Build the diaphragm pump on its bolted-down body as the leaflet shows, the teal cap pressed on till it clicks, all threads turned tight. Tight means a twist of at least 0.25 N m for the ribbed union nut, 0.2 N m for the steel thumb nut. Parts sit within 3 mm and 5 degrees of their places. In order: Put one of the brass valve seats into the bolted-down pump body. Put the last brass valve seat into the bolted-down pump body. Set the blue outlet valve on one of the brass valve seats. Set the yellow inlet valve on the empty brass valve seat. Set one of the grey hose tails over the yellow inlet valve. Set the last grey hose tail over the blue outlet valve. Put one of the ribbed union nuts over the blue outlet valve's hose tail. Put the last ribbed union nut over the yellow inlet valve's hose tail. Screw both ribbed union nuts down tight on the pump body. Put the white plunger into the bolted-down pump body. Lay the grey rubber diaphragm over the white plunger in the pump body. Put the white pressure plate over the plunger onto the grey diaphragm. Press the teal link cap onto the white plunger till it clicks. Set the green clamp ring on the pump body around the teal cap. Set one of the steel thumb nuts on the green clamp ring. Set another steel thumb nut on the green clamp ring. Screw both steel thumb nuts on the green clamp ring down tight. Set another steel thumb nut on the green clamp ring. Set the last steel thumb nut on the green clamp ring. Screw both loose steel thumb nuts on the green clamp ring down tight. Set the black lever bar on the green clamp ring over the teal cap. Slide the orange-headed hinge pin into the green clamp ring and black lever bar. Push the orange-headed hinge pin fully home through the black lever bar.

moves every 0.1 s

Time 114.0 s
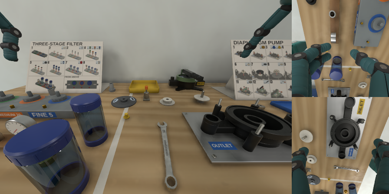C525 R574499306500600500518500402126t500425646i512574647m488574647e617426248 L423499300500600500500500600039t500529645i512473646m488473647e378427242 E500525

R500500500 B495493500
B489485501
B484478502
B480473502
B478470501
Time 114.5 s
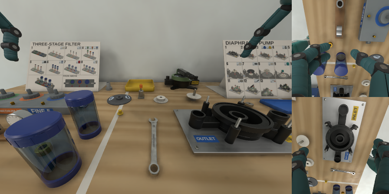C525 R574499306500600500518500402126t500425646i512574647m488574647e617426248 L423499300500600500500500600041t500530645i512472647m488472647e378427242 E500525

B478468501
B479470502
B481474502
L500500500 B485480501
B491486501
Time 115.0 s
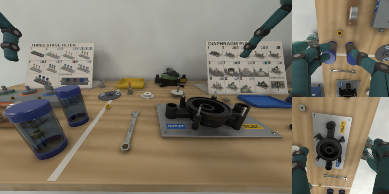C525 R574499306500600500518500402126t500425646i512574647m488574647e617426249 L423499300500600500500500600041t500530645i512472647m488472647e378427242 E500525

B496493500
hold
hold
hold
hold
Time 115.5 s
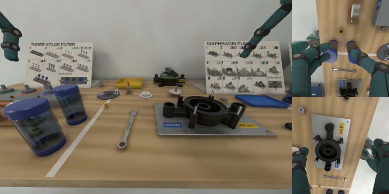C525 R574499306500600500518500402126t500425646i512574647m488574647e618426248 L423499300500600500500500600041t500530645i512472647m488472647e378427242 E500525

hold
hold
hold
L498516501
L497534502
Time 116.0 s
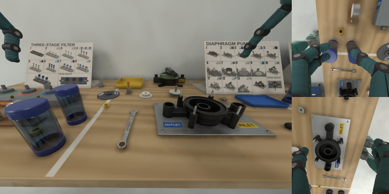C525 R574499306500600500518500402126t500425646i512574647m488574647e617426248 L423501300500600500500500600041t500530645i512472647m488472647e378428243 E500525

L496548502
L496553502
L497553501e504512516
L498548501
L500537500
